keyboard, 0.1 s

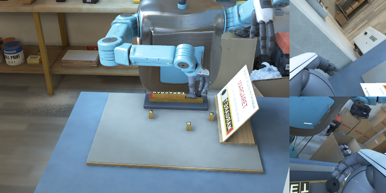R 187 745 1205, 0 100 0, 73 0 68, 34, tips 15 22 124, 24 71 125, 6 71 125. L 339 468 1039, 0 100 0, -9 0 100, 96, tips 15 12 123, 21 -106 124, 4 -106 125. Camera 816, -1 53 85, 100 3 0

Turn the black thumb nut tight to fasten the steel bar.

R> q11
